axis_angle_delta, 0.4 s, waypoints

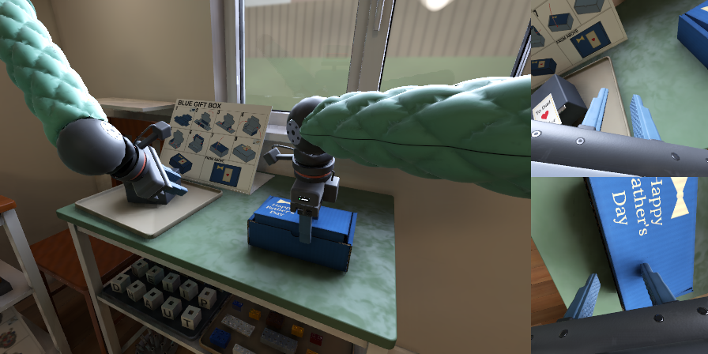R 723 -256 846, 21 4 -98, 97 15 21, 59. L 658 45 884, 79 9 -61, -30 -80 -52, 32. Base. Camera 306 -401 1121, 80 48 -37, 52 -85 2

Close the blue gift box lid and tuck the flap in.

right position: 0.0 0.1 -1.7; rotation: -0.33 0.94 0.04 2.3; gripper: 5.8
left position: -1.1 6.5 0.4; rotation: 0.68 0.64 -0.37 18.6
base: 0.0 0.0 0.0
